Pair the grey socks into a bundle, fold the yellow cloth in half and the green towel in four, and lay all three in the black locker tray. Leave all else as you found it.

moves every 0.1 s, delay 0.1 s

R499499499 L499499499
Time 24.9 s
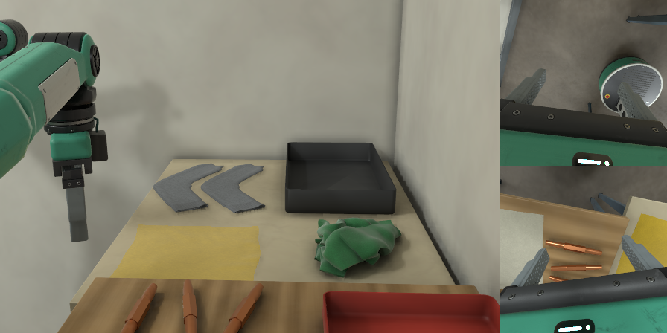C516 R439574438499600500473499596110e434531346 L374576559499600499528500404110e282534555

hold
L499499500
L498499502500500499500
L497500504499500498500
L497501506499500497500
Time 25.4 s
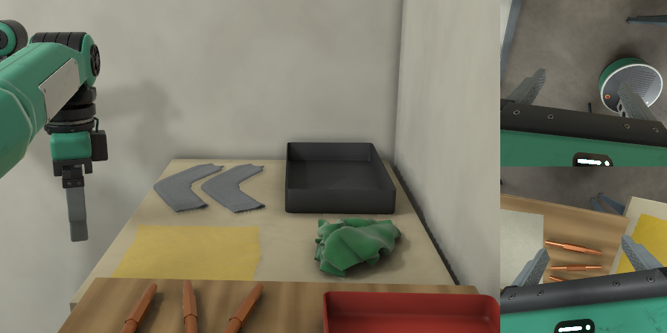C516 R439574438499600500473499596110e434531346 L374576560500600499528499404110e281535555

L497503508498500496500e496513503
L497504510498500496500e494515503
L497505511498500495500e494517503
L499506511498501495500e495521504
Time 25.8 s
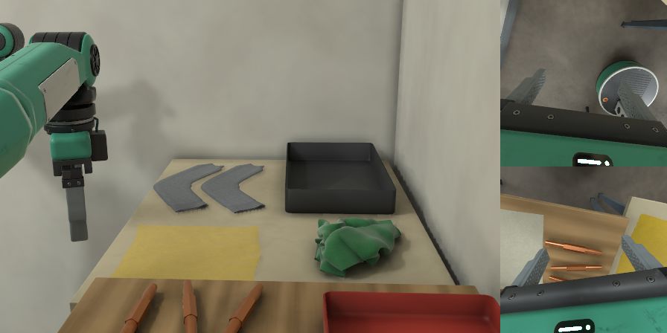C516 R439574438499600500473499596110e434531346 L373578564506600496527495404110e279541556

L501507510498502494500e497525505
L503509510497502494500e501527506
L506510509497503493500e503529506
L509511507497504493500e506531506
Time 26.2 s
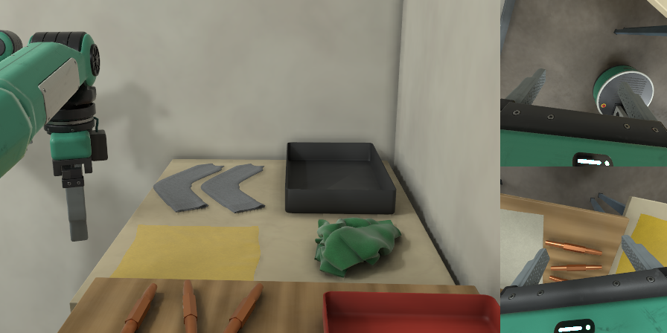C516 R439574438499600500473499596110e434531346 L374582568514599491524488404110e277551558

L513511505498505493500e511532507
L517511503498506494500e516534507
L521510500498507494500e520534507
Re500500502 L523511498499508495500e524530506
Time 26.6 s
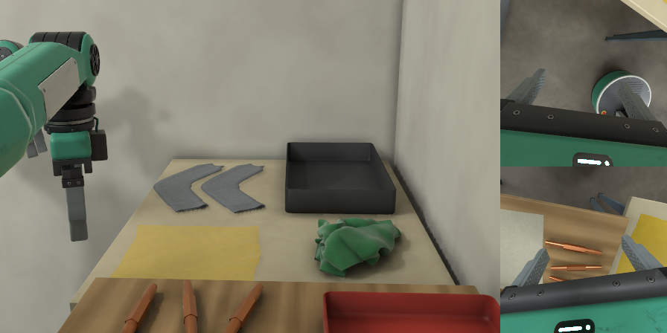C516 R439574438499600500473499596110e434531346 L381587571523596486515483403110e281563561

L525509496500509496500e529526506
L528506494501509497500e531521505
L529505492501510498500e534516504
L531502490502511498500e535512503
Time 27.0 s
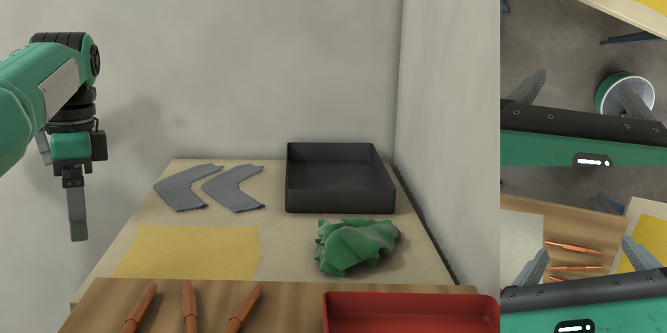C516 R439574438499600500473499596110e434531346 L392591569526595483501482402110e291573563

L531499488503511498500e536508502
L530497487504510499500e536504501
L529494487504510500500e535499500
L528492487505510500500e533496499
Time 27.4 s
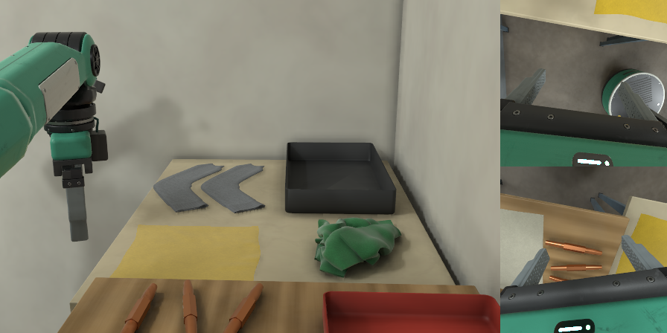C516 R439574438499600500473499596110e434531346 L405591565524595482486486402110e306577564

L525490488506510501500e532494498
L523489488506509501500e530489498
L521487489506509501500e528489497
L518486490507508501500e525488497
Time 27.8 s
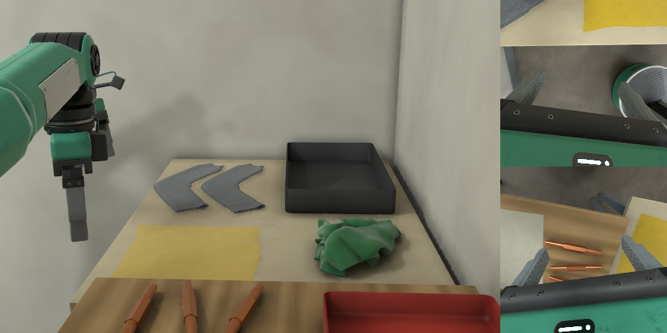C516 R439574438499600500473500596110e434531346 L416587560520597487472493404110e319574563

L515487491507506501500e522487497
L513487492506505501500e519488497
L511487493505505501500e518490496
Re500500502 L508489494504504501500e513491497
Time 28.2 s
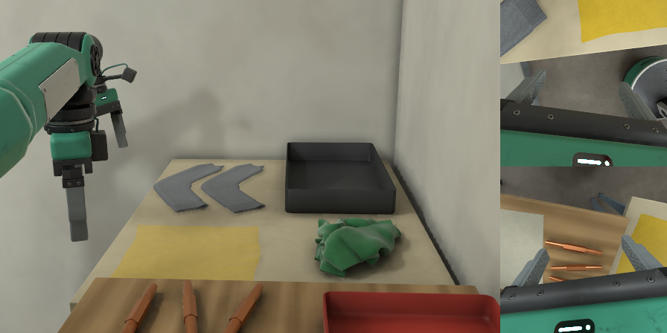C516 R439574438499600500473499596110e434531346 L422582557518598494463501407110e327568562

L506492495503503500500e508492498
Re501504501 L504494497
L502496498501501500500
hold
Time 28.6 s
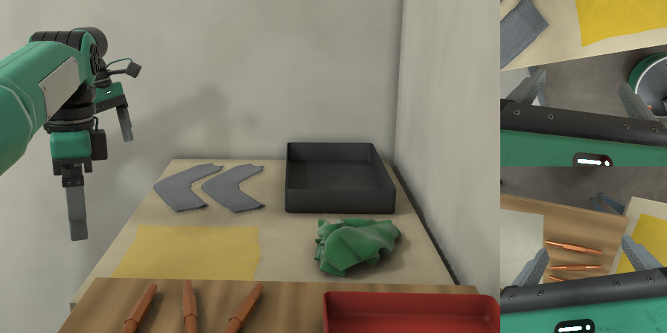C516 R439574438499600500473499596110e434531346 L425580556517598496460504409110e331565561

hold
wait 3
L499497498
L498497497
hold
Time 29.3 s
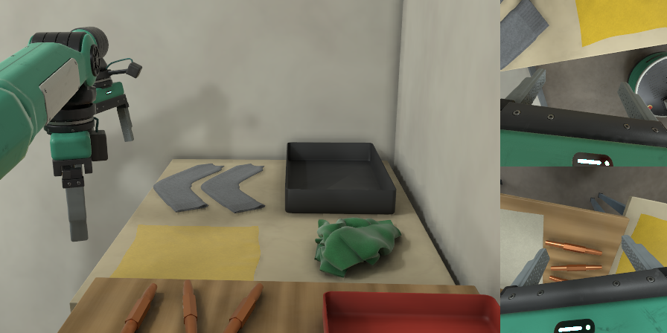C516 R439574438499600500473499596110e434531346 L425579556517599497459504409110e332565561

hold
hold
B501501500
B503504500
B508511499
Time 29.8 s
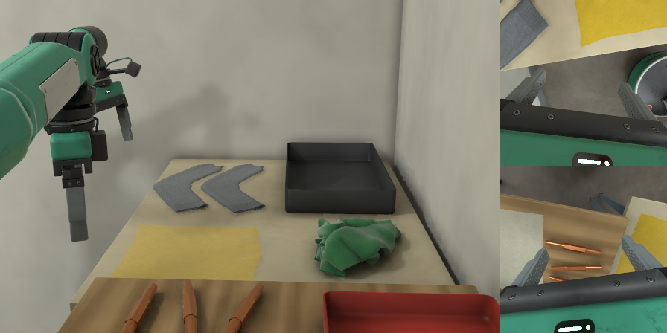C516 R439574438499600500473499596110e434531346 L425579555517599497459504409110e332565561

B514518499
B520525499
B525532498
B529538497
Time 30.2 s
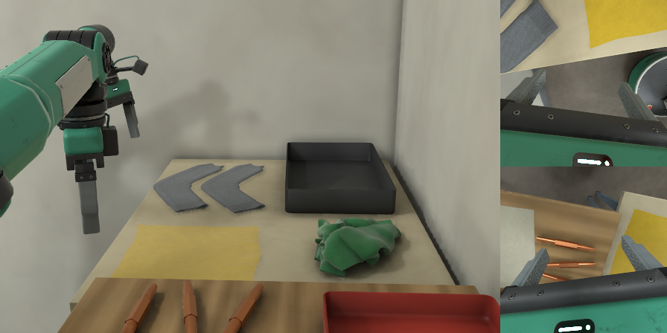C516 R442574446499600500473499596110e437531354 L428579563517599497459504409110e335565569

R499499499 B533543497
B537547498
B541551498
B542554497
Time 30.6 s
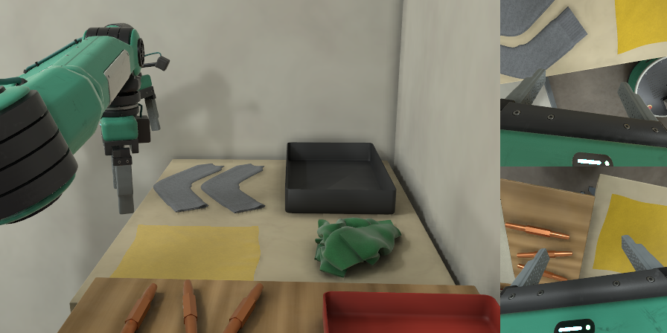C516 R451574465499600500474499596110e445531374 L437579582517599497459504409110e345565589

B544556496
B545557496
B545558497
B545558497
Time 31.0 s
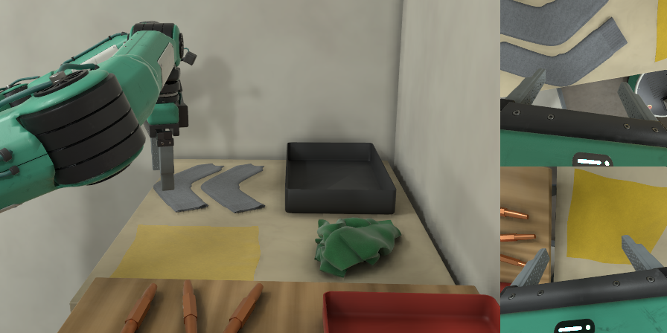C516 R462574491499600500474499597110e456531399 L450579609517599496458504409110e358565616

B544556497
B542553497
B539550497
B535545498
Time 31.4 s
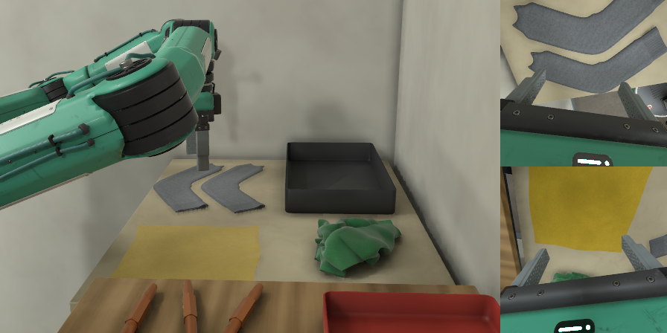C516 R475574517499600500475500597110e467531425 L464579635517599496457504410110e371565643

B531540498
B527535498
B523530498
B518523499
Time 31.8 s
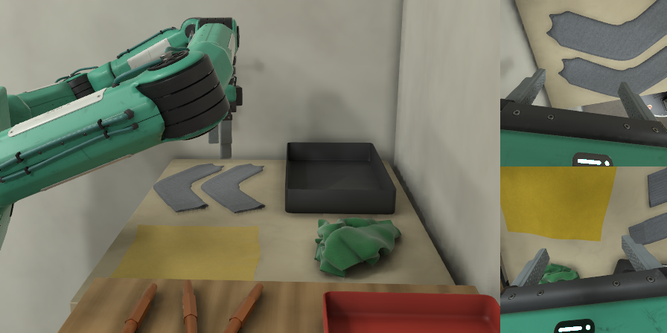C516 R483574536499600500476500597110e475531444 L473579654517599496456504410110e380565663

B513516499
B507508499
hold
hold
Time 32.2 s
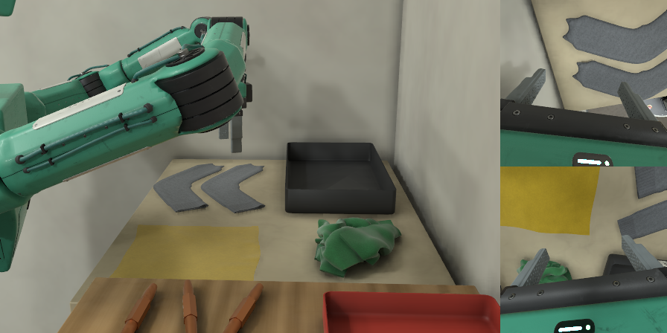C516 R487574545499600500476500597110e479531452 L478579662517599496456504410110e385565671

hold
hold
hold
hold
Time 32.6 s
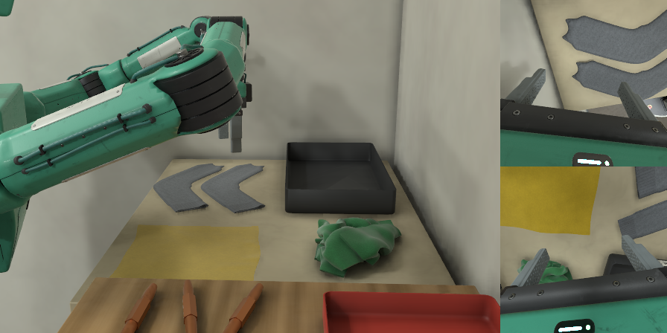C516 R487574544499600500476499597110e479531453 L477579662517599496456504410110e385565671

hold
R496503503500509500495 L497503499500500500495
R492507510500520500485 L496508499500500501485
R487512517500531499500 L494514500501500502500
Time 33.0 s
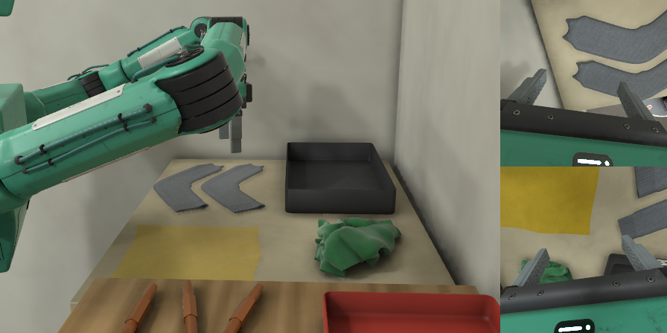C516 R487575545499600500481499598105e479531453 L477579662517599496456504410105e384566671

R485515520500538499491 L493516500501500502491
R484516520500542499500e496494521 L492518500501500502500
R483516520501543500490e495493521 L493518499500500502490
R483516521501543499500e495494522 L493518498500500503500
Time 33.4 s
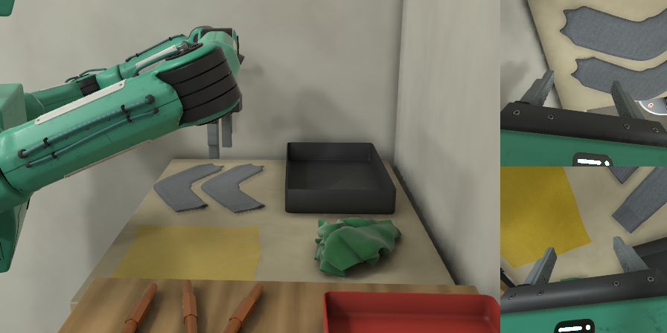C516 R482581553500600499532501595086e478530461 L475586662514599497456504410086e382568672

R484516521501542499491e495496524 L493518499501500503491
R484516521501542500500e494495525 L493518499501500502500
R483516521501542500490 L493519499501500502490
R483516521501543500500 L494518499501500502500
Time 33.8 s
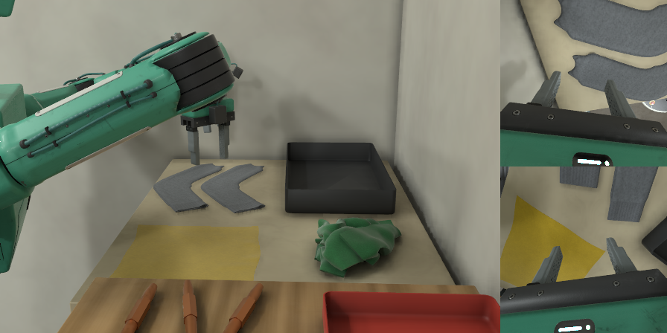C516 R475588562500600500580500559067e475527470 L472595662510599498456502410067e379570673

R484517521501543500491 L495518499500500502491
R485517521501543500500 L495519499500500502500
R485518520500542499490 L495519500501501503490
R485520518500542499500e489496527 L496519500
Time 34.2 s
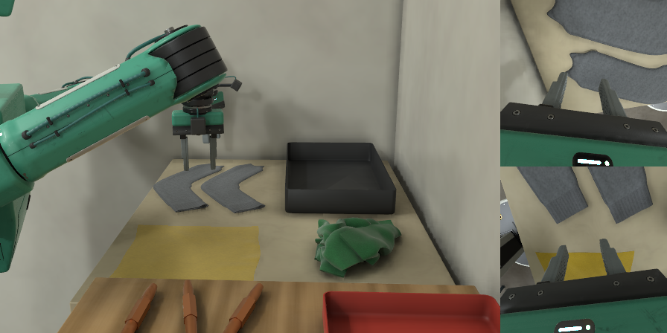C516 R469595572500600500600500501048e472525480 L470603662507600498455502410048e377573673

R486522517501543499492e489497525 L497518499501500502492
R489524514501543500500e490500523 L497519499501500502500
R490527512501542500500 L498519498500500503500
R493528509501542500500 L498519499500500503500
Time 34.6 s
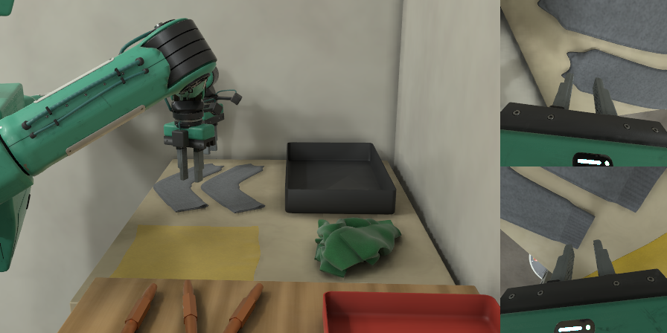C516 R463605579500600500582500443030e468524491 L469612663504600500455501411030e376575673

R494528506501540499500 L498519499501500502500
R496525503501530499500 L498516499501500501500
R497520501500518500500 L499512499
R499514500500508500500 L500508499
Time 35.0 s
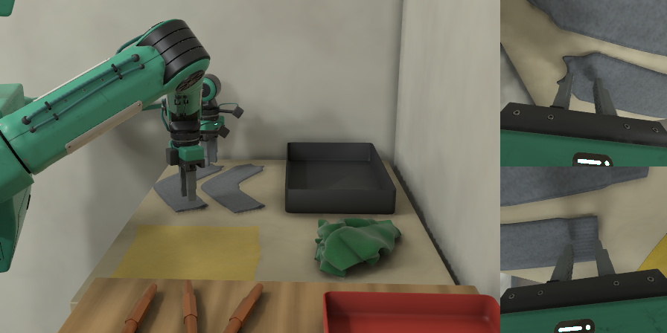C516 R461617583500600500541500409030e465525498 L468620663500600500455500411030e376577673

R499510499 L500505499
R499506499 L499503499
R499506499 L499504499
hold
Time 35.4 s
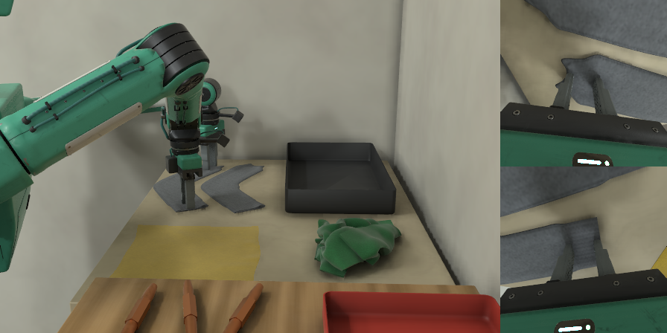C516 R461621583500600500534500406030e465526499 L468622663500600500455500411030e376578673

hold
R499505500500499500490 L499503498500500501490
R498505502500499500490 L498503496500500501490
R498504503500500500490 L497502495500500500490
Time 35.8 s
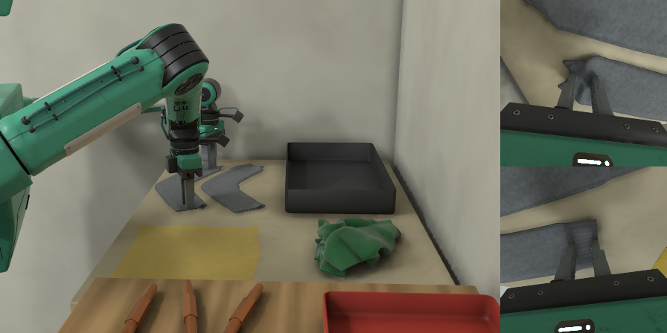C516 R461621583501600500534500406021e465526499 L468622662500600500455500411020e376578673

R497503504500500501490 L497502495500500500490
R497502504500499501493 L497501495500500500493
R497501504500499500495 L497500495501500500495
R498499502 L498498496
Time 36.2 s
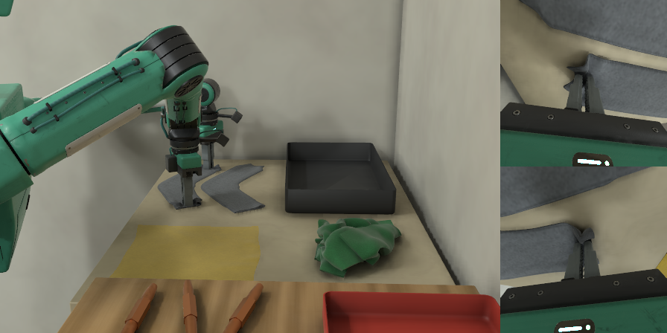C516 R460620585500600500535500406003e464527501 L467622660500600500455500411002e375578673

R498495500 L499494497
R499487499500500500495 L499487498e502495500
R499478499500499500500 L499478498e504491500
R500468499 L499469499500499500500
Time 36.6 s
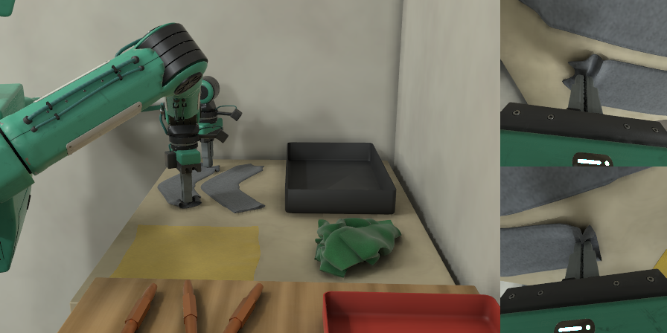C516 R460617586500600500535500406002e463526501 L467619660500600501455500411002e375577673

R503462498 L501464498
R511462498500499500500 L507463498500499500500
R521470497 L515467497500499500500
R531485497500499500500 L525482497
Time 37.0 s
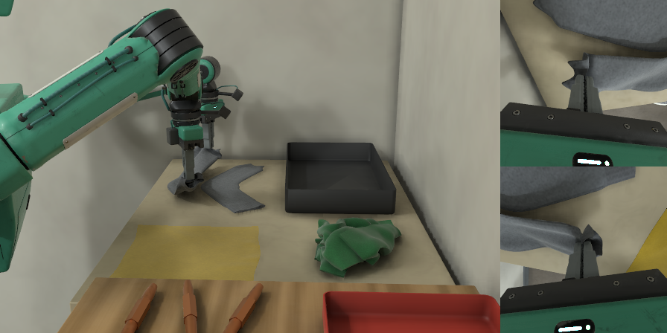C516 R463603586500600500536500407002e462520497 L469605660500600500456500410002e378573673

R537500496500499500500 L533499496500499500500
R538512496500499500500 L534513496500498500500
R535518496500499500500 L531520496
R531524497500498499500 L528525497
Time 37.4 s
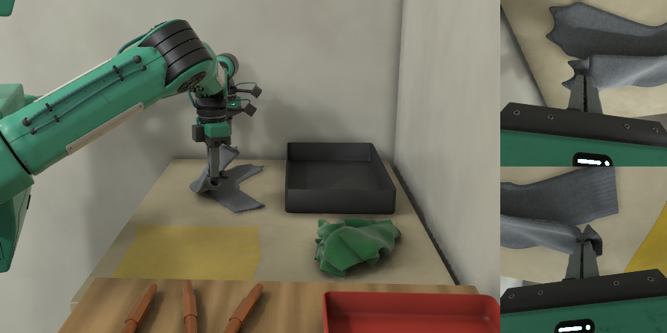C516 R478604584499600500538500407002e466524495 L482606659500600500458500409002e391573669

R527527497 L525527497500499500500
R522527497 L521525497e517506491
R518523497501499500500e505518505 L517521497501499499500
R513517498 L512515498501499499500
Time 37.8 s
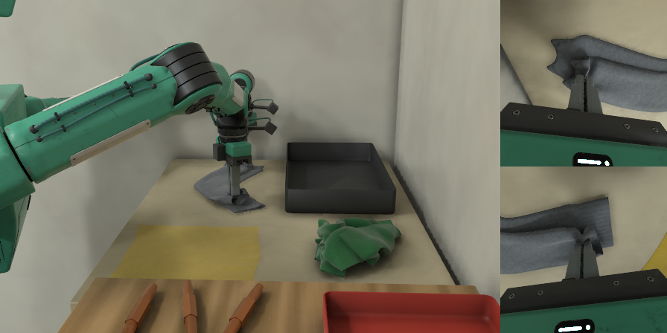C516 R489615583500600499539500408002e470533496 L492617658499600500459499409002e400576664

R509511498 L508511498
R505506498 L504506499
R501502499
hold
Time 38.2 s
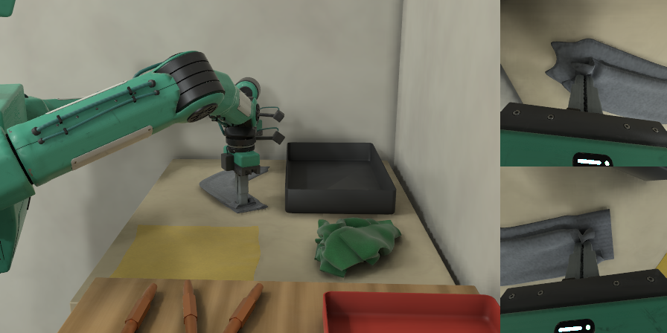C516 R493620583500600500540500408002e471537497 L496621657500600500460500409002e403578663

hold
L500499499
hold
R499499498
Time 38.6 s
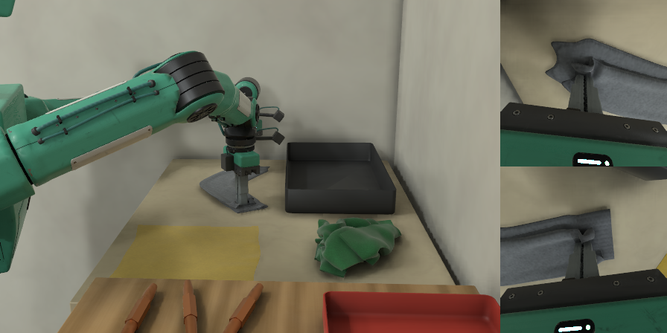C516 R493620583500600500540500408002e471537497 L496621657500600500460500409002e403578663

R499498498
hold
hold
hold
R500499497500500500510 L500499501500500500508
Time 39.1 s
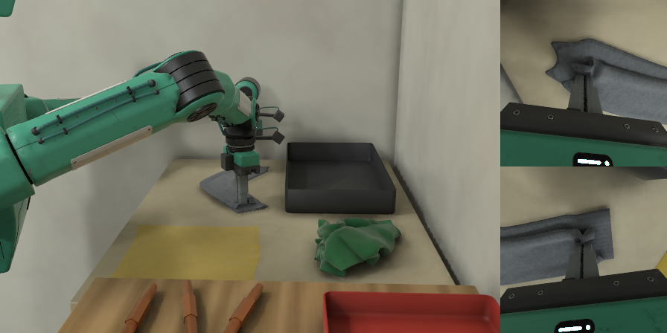C516 R493619583500600500540500408002e471537497 L496621657500600500460500409002e403578663

R501499495500500500518 L501499502500500500518
R501499494 L501500503
R501500495500500500510 L501500503500500500510
R501499495 L501500504
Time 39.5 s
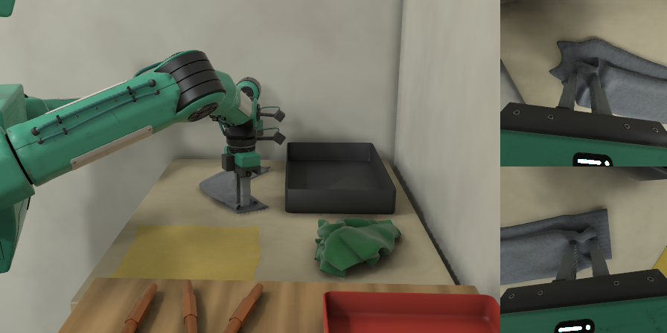C516 R493619581500600500540500408029e471536495 L496621659500600500460500409029e404578662

R502497495 L501499503500500500506
R501488496 L500496501
R500476497 L499493498501500500507
R498462493500498500500 L498493496
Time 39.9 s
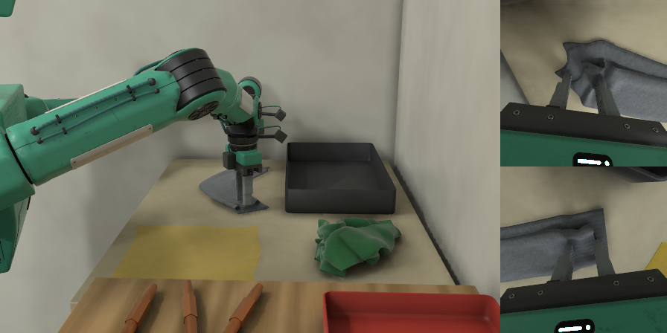C516 R494617580500600500540500408030e471535494 L497621660499600500460499409043e404577662

R496456487500496500503 L497497495500500499507
R493460475500492500500 L498502495
R490469464500487500500 L498506496500500500487
R488482455500485500500 L498504495
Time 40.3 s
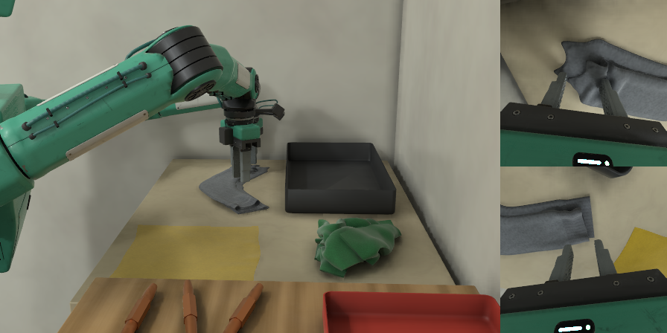C516 R492601573500600500547500412033e470526487 L496621659500600500460500409047e404577663

R487492451500484500500 L497501494500500500490
R486498449499484500500e505490454 L497500494500500500490
R486500449499484501500e503493454 L497500494500500500490
R485501449499484501503 L497500493500500500490
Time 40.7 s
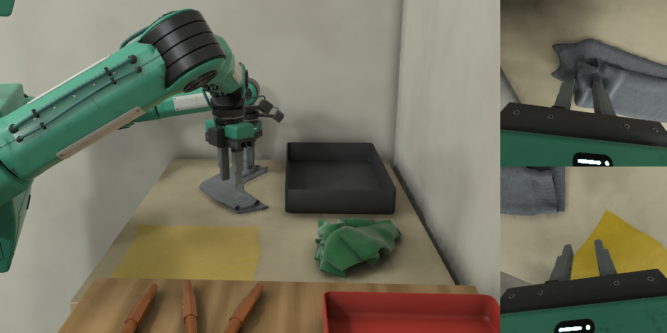C516 R486597553501600500566500425033e472519467 L495621657500600500460500409018e403578663

R486502449500484501500 L497500494500500500491
R486500449500485500500 L497500493500500500491
R486500449499485500500 L497500494500500500495
R486501449499484501500 L497497495
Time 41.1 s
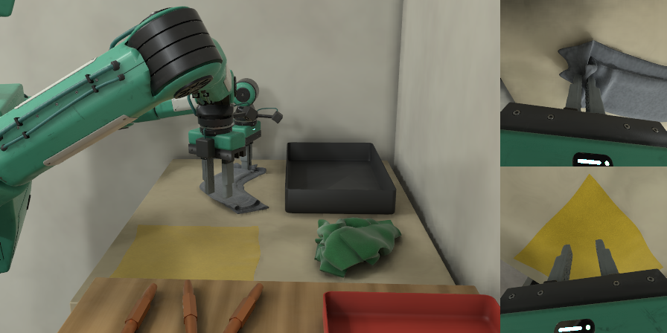C516 R481598533501600501581500442036e472518446 L494621654500600500460500408005e402578663

R486501450499484501500e493505452 L498494497
R486501449500485501503e489505452 L497486494
R486500449500485500500 L495476488
R486500449499484500500 L492464482
